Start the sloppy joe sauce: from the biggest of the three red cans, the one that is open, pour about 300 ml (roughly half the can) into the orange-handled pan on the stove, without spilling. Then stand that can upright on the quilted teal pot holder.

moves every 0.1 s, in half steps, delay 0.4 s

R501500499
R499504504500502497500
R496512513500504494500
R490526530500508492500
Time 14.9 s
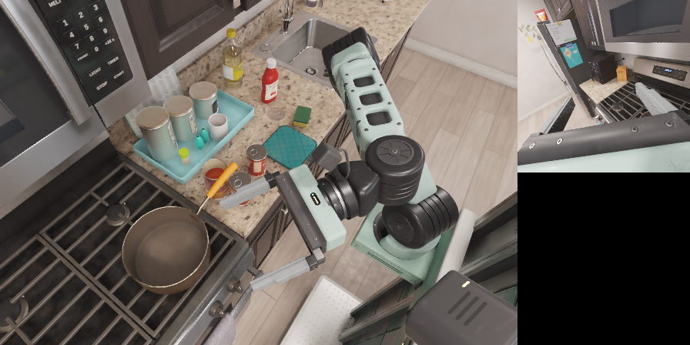C556 R500600289410521462462500592110e557603394

R486542548498512487500
R481556565498518482500
R477566581498522479500
R474574589498526476500
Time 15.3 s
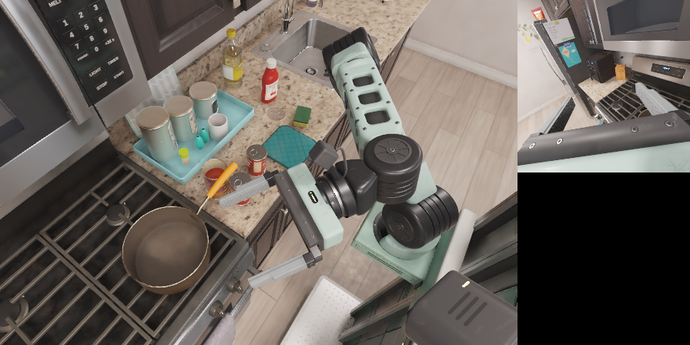C556 R499602292410524465464502593110e558604396

R474580595498526473500
R474580595498528473500
R473582596498528473500
R474580595498528473500e520536531
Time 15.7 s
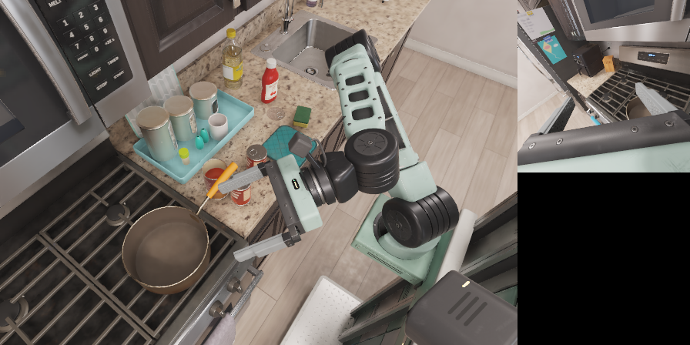C556 R495615307410536476477507597110e562610403

R474580595497526472500
R475580596498526473500
R475580596498528473500
R477580595498528473500
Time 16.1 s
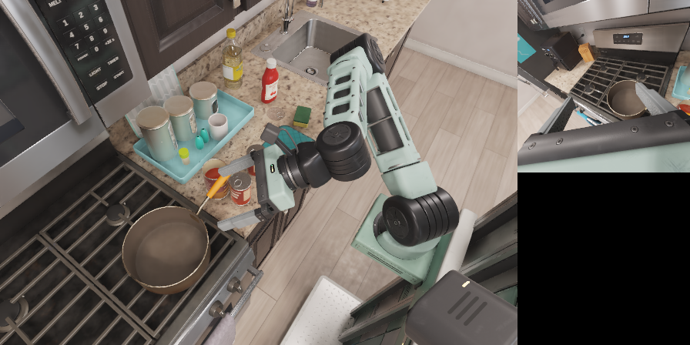C556 R490631326415551492497511599110e567617409

R475580594497526475500
R477580592497526475500e506534517
R477580592498526473500e500534514
R478580591498526473500
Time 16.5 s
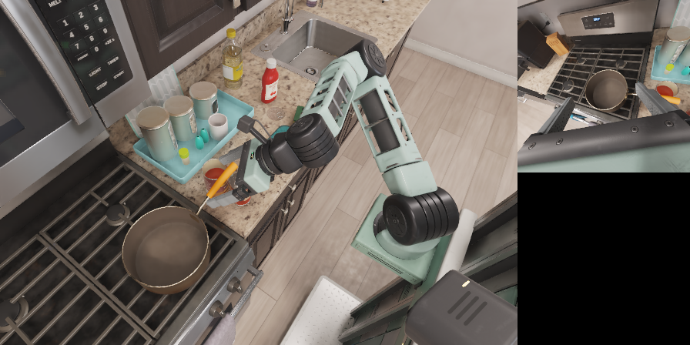C556 R485647345425566505517512598110e571623414

R480580589498524473500
R480578589496524473500
R478580588496522473500e486534506
R478582585496520473500e477540503
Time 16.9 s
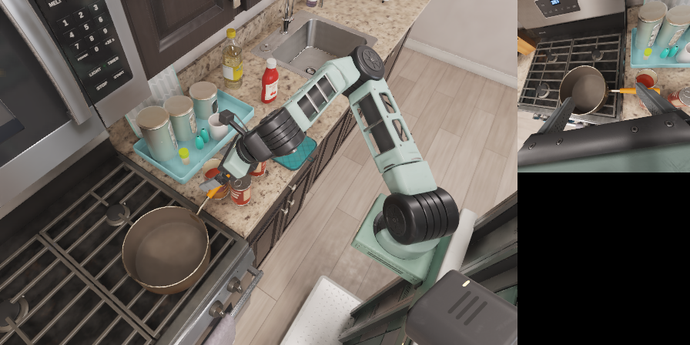C556 R480663364440579515535509593110e572629417

R478584582494518472500
R480584578491516472500
R478586571487510470500
R481580557487506473500
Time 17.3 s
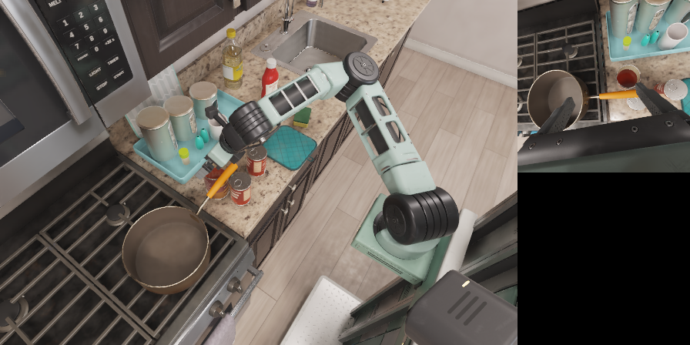C556 R476679382458589520550504587110e570636418

R482570547486502478500e469548495
R488550533489500483500
R493534521491500489500
R496518510497500494500
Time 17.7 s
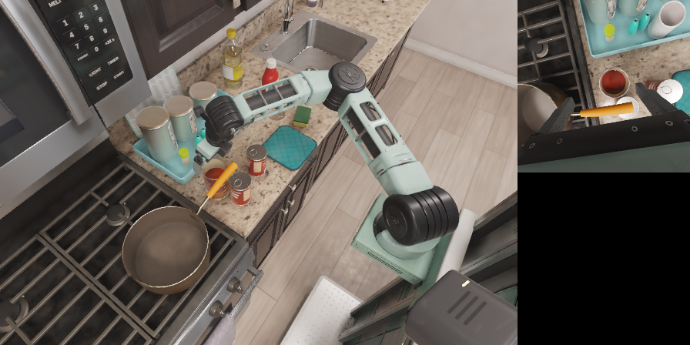C556 R471696396478596515557500582110e564644417

hold
hold
hold
hold
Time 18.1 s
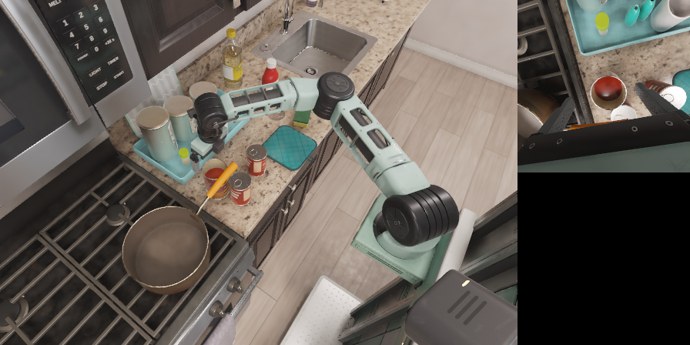C556 R469704401486599509557500582110e560649417

hold
R501496496
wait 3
R504502496497502497500
R506506494496502493500
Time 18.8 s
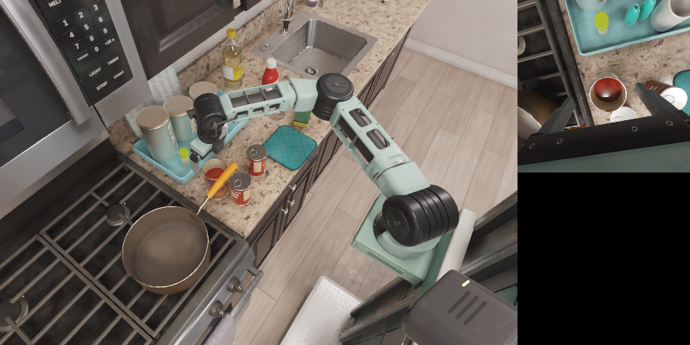C556 R469705401487599509557500582110e560649416

R508514494491504489500
R510520493489504483500
R517528491484506479500
R518532490481506476500
R520544488480508475500
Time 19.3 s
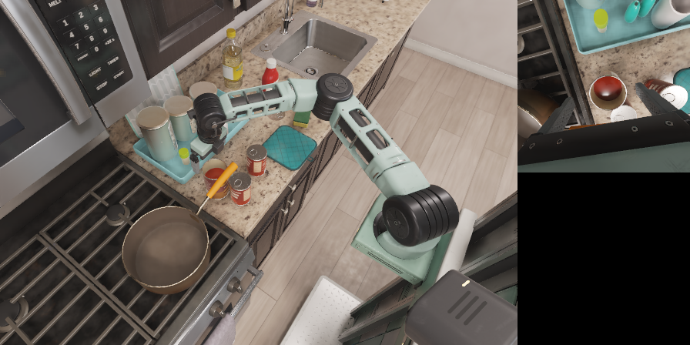C556 R470705401490599507558500582110e558650416

R517554489481508473500
R514562491486506480500
R508564494491504489500e486546492
R506560497
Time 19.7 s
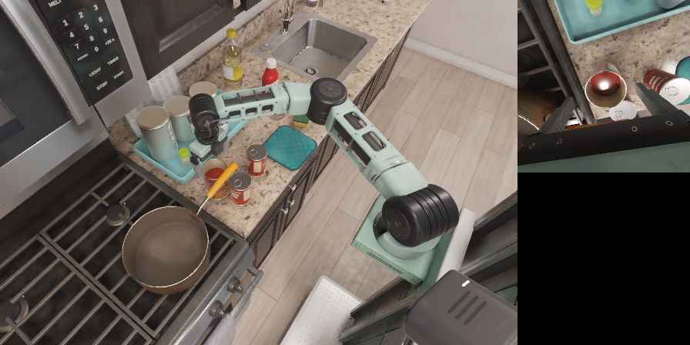C556 R472710400502600498561501580110e555653415

R501550496500500497500
R500534497
R500524497
R501512499
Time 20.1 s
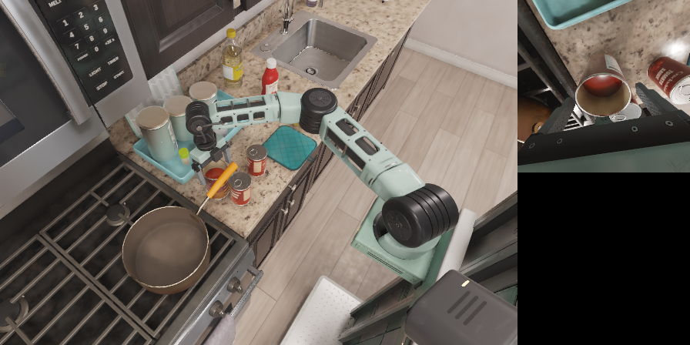C556 R475724398515598487564500577110e551663412

hold
R501500499
hold
R501498499
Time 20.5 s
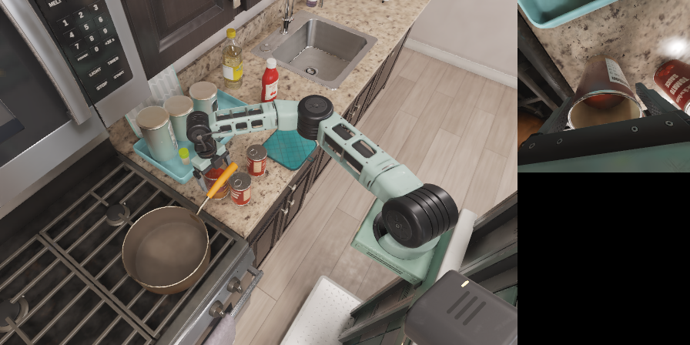C556 R475731398516598487564500577110e550666412

hold
hold
R501498499500500500460
R501498499500500500460
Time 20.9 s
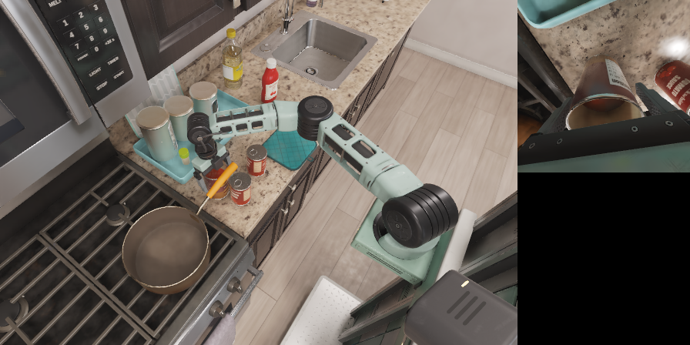C556 R475731398516598487564500577110e550666412

R501498499500500500460
hold
R500498497500500500460
R500498497500500500490
R500492497501500501490
R496482499503502503490
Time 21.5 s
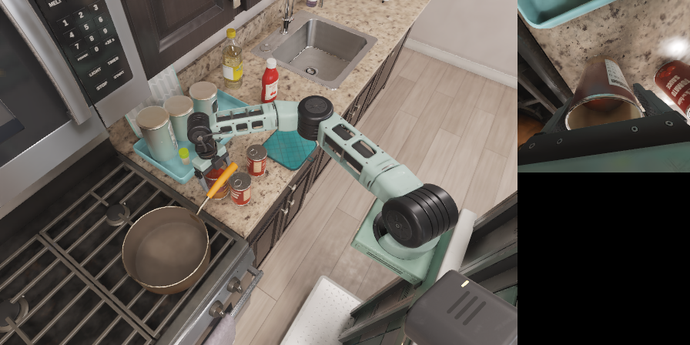C556 R475731398516598487564500577085e550666412

R492462500504504507500
R486438500509506511500
R482412502513508515500
R476392504516508518500e511442506
R473380504517510520500
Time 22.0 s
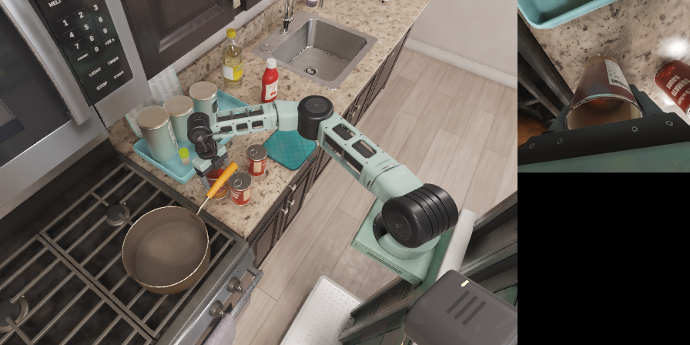C556 R474730399515598488565500576085e551664412

R473378504519512518500
R476378493517516517500
R481378479514518514500
R490390453507522507500e487440479
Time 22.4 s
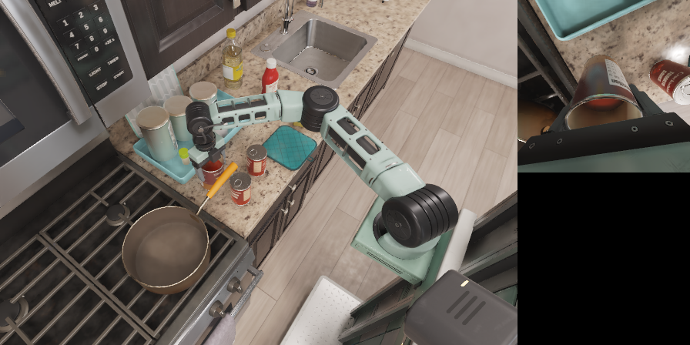C556 R470713399504600496568500573085e553653413

R499410424499528499500
R509442400487530490500
R517468385479530487500
R517488380473528485500
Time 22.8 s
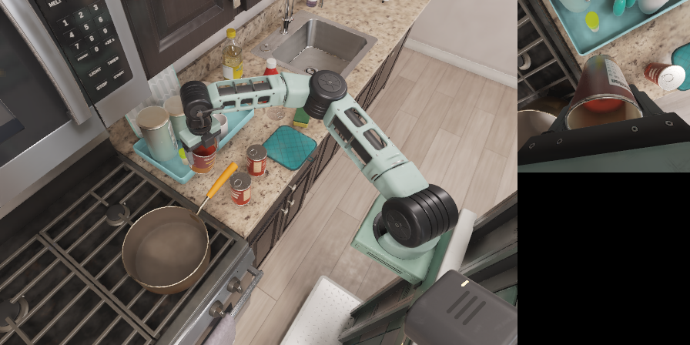C556 R466690398494600506576500565085e552639410

R510496375470526485500
R500500371470526485500e460526475
R490502370470524488500e453534471
R480504371469522489500
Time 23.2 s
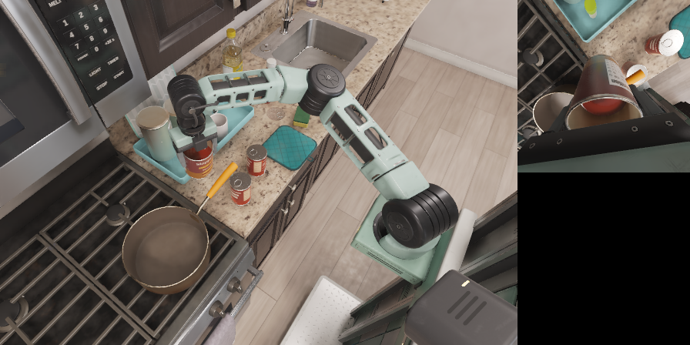C556 R468681379501600497588501548085e547636406

R472506372469522492500
R465506373469520492500
R459508376470520493500
R456508379467518493500e449544452
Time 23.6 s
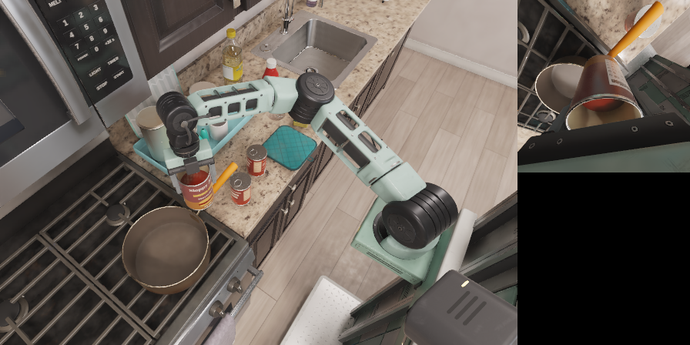C556 R467681355508597477595500533085e538641400

R458508383466518495500e456552457
R461506397462514496500
R470504417459512496500
R481500442458508495500
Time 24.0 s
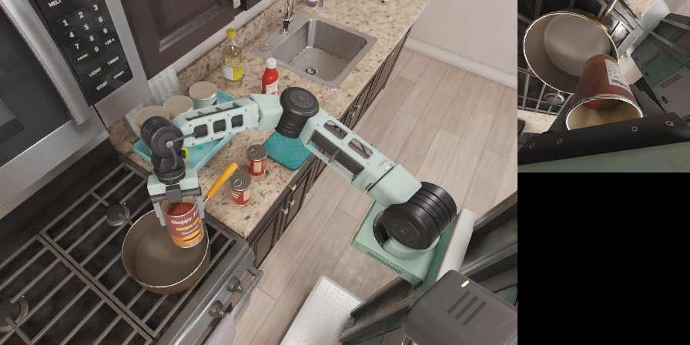C556 R460683331509590457598500519085e529648392

R491498466458504495500
R496498484460502498500
R500498494466500497500
R501498496473500499500
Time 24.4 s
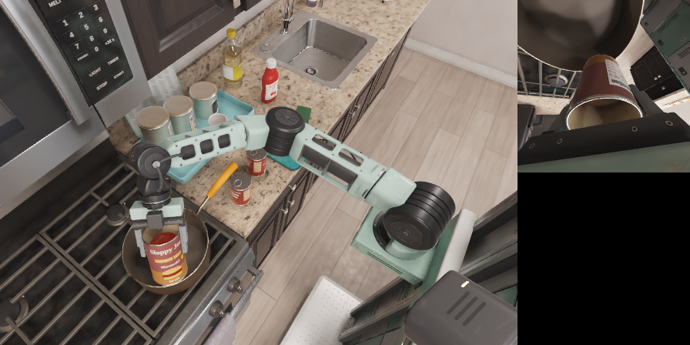C556 R453685312507576435599500510085e524659387

R501496496480500497500
R501496499487500499500
hold
hold
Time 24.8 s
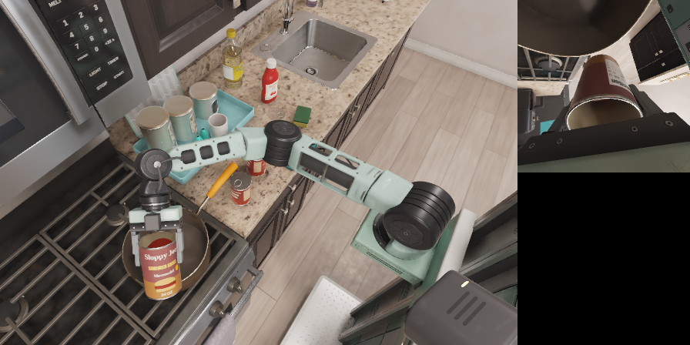C556 R452685309508557419600500509085e525669388

hold
R503498497493498499500
R503498494484496499500
R504502493477492497500
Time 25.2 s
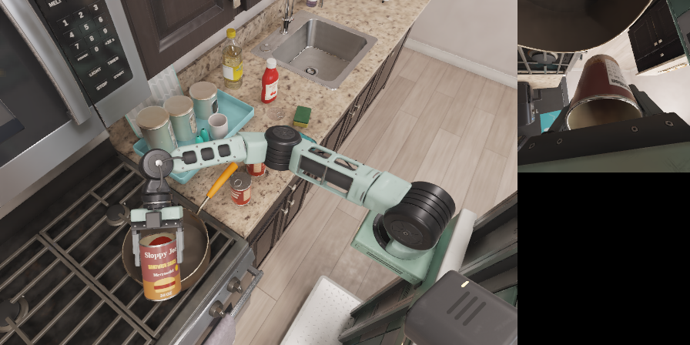C556 R452685309508551415600500509085e525672388

R506502494472492497500
R506496494466490495500
R504490499463490495500
R504484496466488495500
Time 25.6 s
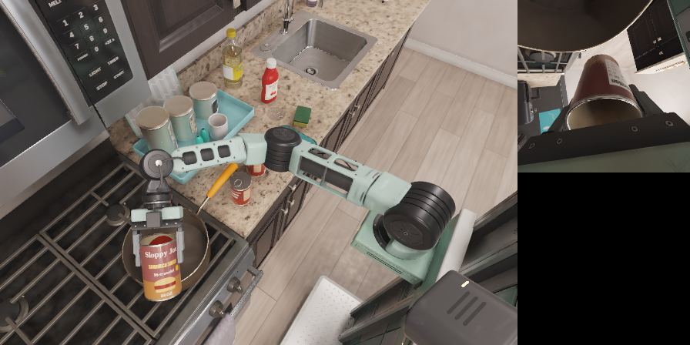C556 R452685308510546412599500511085e525675387

R506482497472488495500
R504480496474488495500
R503482497477488495500
R504482499477488495500
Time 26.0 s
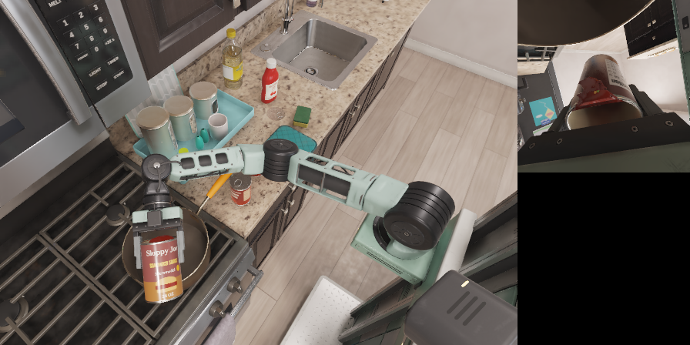C556 R453685308517526405598500518085e524683382

R504482499477488495500
R504484499476488493500
R501484499479488493500
R503488497484488493500
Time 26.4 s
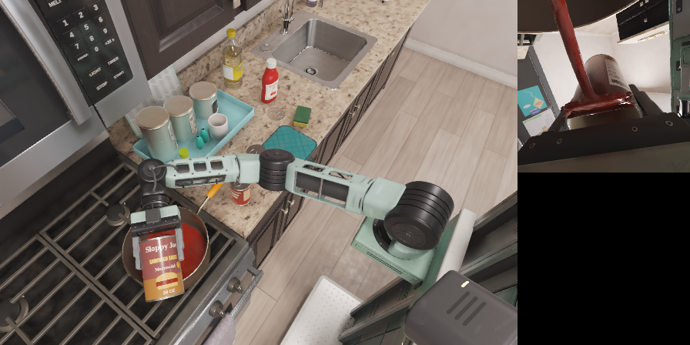C556 R453682308526509404597500526085e521686376

R503490497491490497500
R504496496496492499500
R504496496499494499500
R503498497500496500500
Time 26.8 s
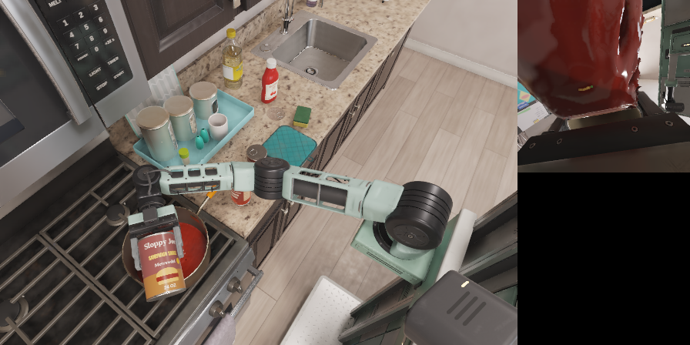C556 R453679308534494406594500534085e518686370

hold
hold
hold
hold
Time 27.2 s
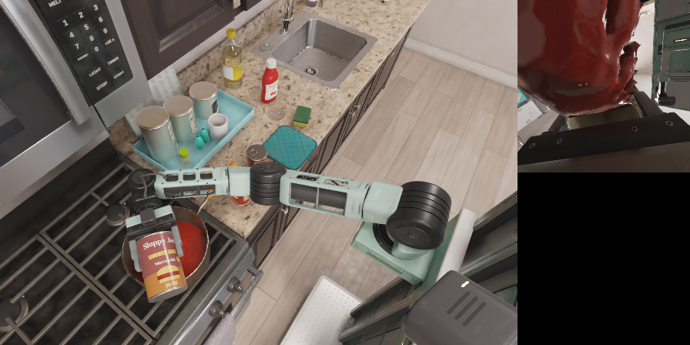C556 R454679307539491408592500539085e516685366

hold
hold
hold
hold
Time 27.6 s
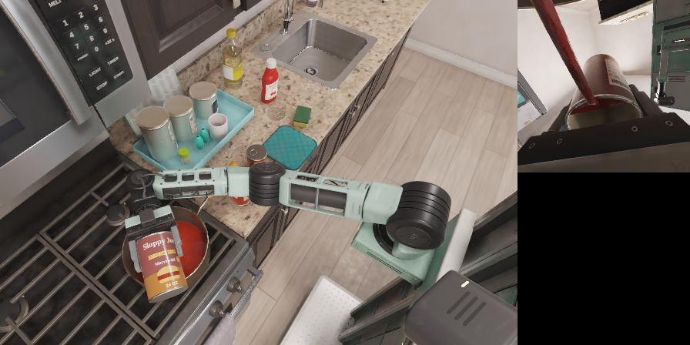C556 R454679307539492408592500539085e516684366

hold
R503500497504500501500
R503504494509500503500
R501508493516504507500
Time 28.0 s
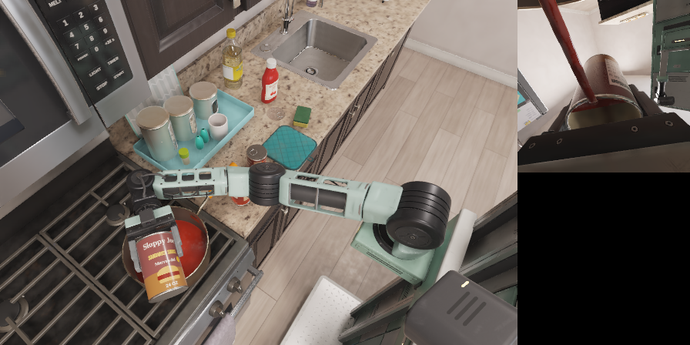C556 R454679307539492408592500539085e516684366

R500514489521508510500
R500516489530510512500
R500522489533510512500
R497522492535510512500
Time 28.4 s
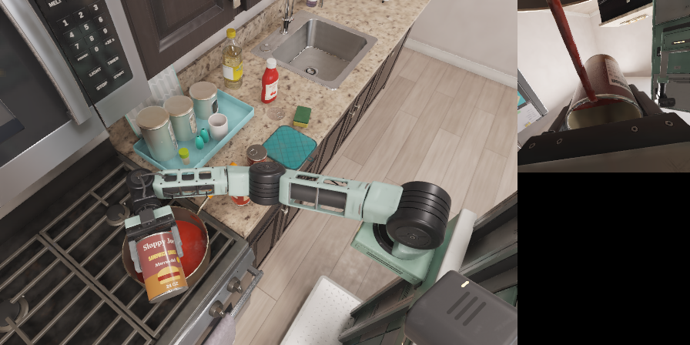C556 R454680307539496408592500539085e516684367

R497522492535512512500e510482530
R496510493535512512500
R496498493534510511500
R496490496535510510500
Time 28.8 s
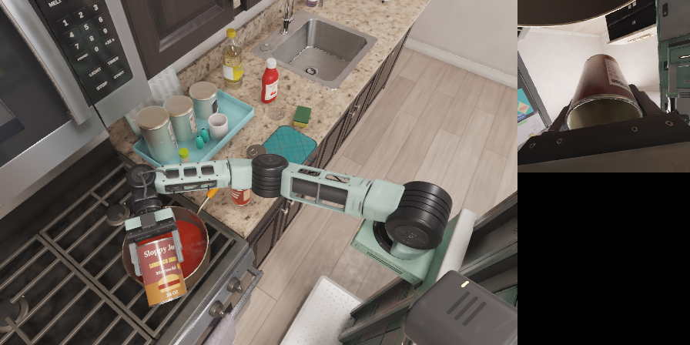C556 R453684305533517407594500533085e518680374

R494488497537510508500
R494490500537510508500
R493492501537510508500
R494494503537510508500
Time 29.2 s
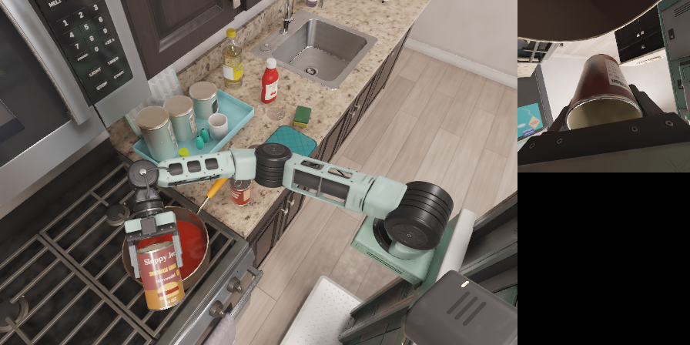C556 R452686304524541412596500527085e519673378

R494494503535510507500
R494496503531510505500
R494498503524510504500
R494498503517510503500
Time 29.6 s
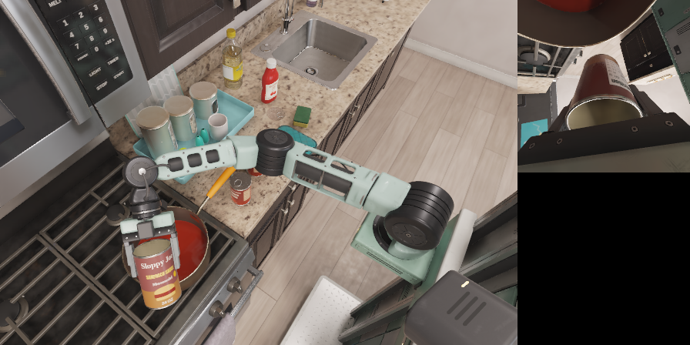C556 R451685304515563424598500520085e519662380

R496498501511510503500
R499498501
hold
R501498499500502500500
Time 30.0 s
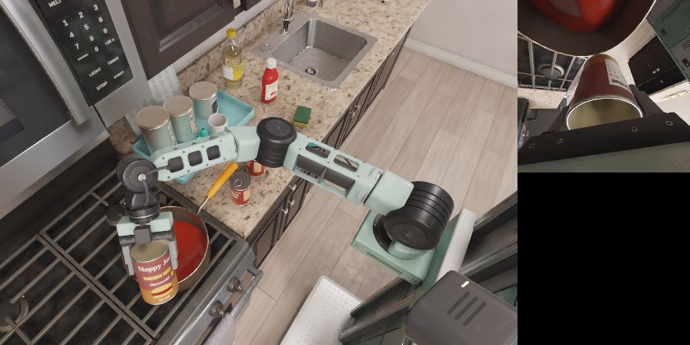C556 R449685305508578438599500513085e519654379

hold
hold
hold
R509496508503498500500
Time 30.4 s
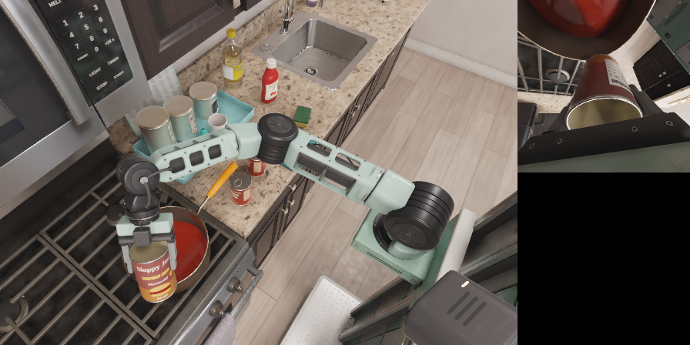C556 R449685305505580440600500510085e520653380

R517496520
R531494536507498501500e519496532
R546492550510496501500
R560490570516494501500
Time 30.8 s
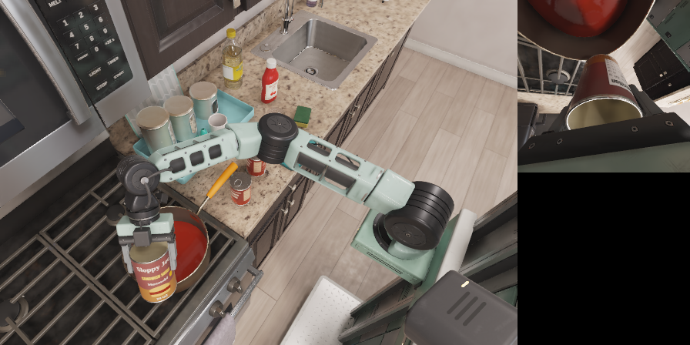C556 R449685305505580440600500509085e520652380

R569490584518494501500
R576488594520494503500e566474570
R579490597518492501500e570480569
R579492600517492503500e573484566
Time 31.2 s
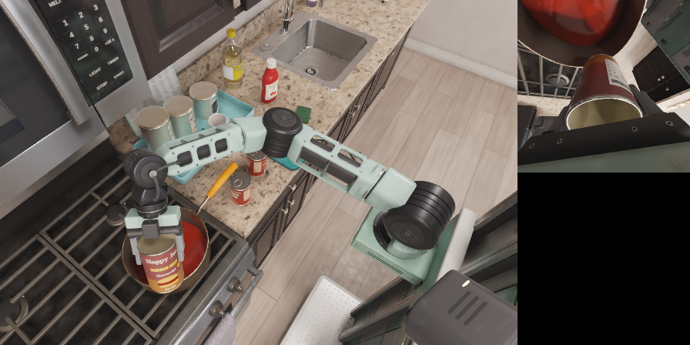C556 R455684313506583445599500511085e526650389

R577494601516492501500e574484562
R577496604516492501500e581486560
R575496604513492501500e583492556
R572498604511490503500e584496552
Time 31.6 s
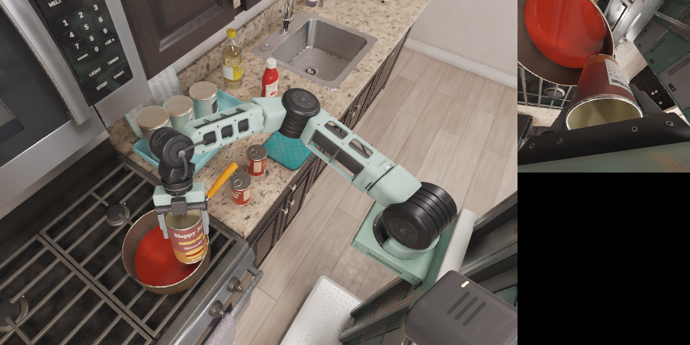C556 R470682332506590456599500515085e539646402

R570500603510490501500e585502547
R572500604510492501500e585500542
R572502604510492501500e591502539
R569502604510492501500
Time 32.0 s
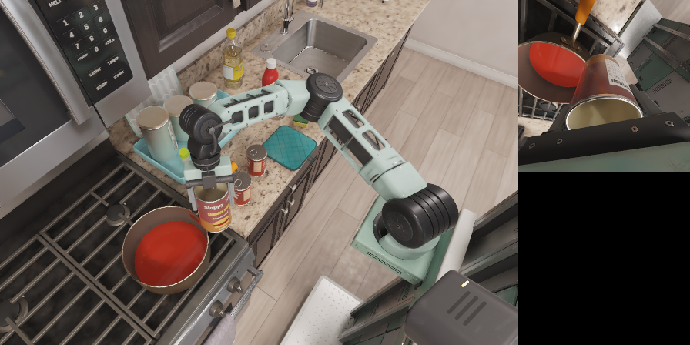C556 R484682352507594465598500520085e555644413

R567506603509492503500e594478525
R567508603507492501500
R567510603507492501500
R566514604507494501500e586492512
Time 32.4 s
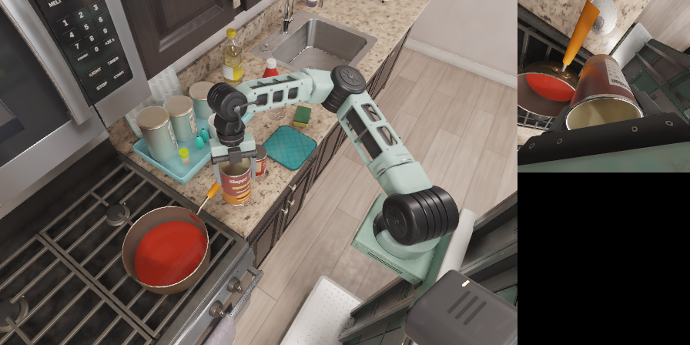C556 R498683372507596472597500526085e573645421

R565518603506496503500e586484506
R563522601504496501500e578490504
R562526600504496501500e569508504
R560530601e564522504
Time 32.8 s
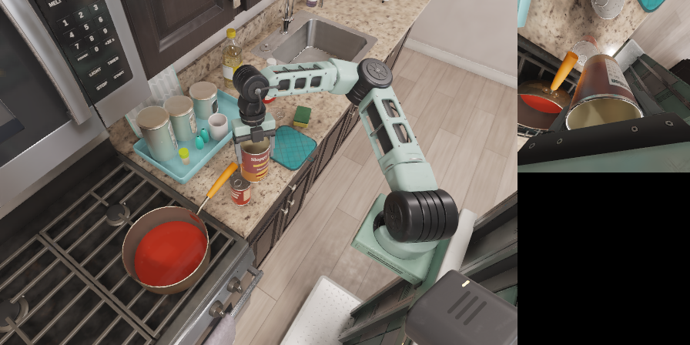C556 R511685393507597477595500531085e591642424

R560534601503498500500
R558540598e551502497
R557544596
R556548594
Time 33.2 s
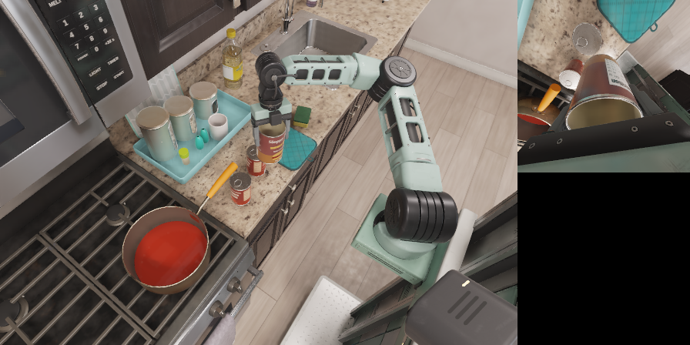C556 R523690413507598479594501534085e605643425

R555556593
R549564584
R542574572
R527580546e509550503
